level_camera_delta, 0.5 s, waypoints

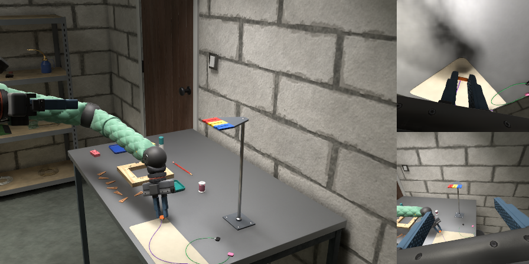R -308 254 902, 78 16 61, 63 -20 -75, 110. L -128 789 1320, 14 91 -39, 92 -26 -29, 18. Camera 1619, 0 33 94, 100 -1 0

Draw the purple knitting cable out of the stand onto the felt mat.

R500500500500500500500 L500500500500500500482
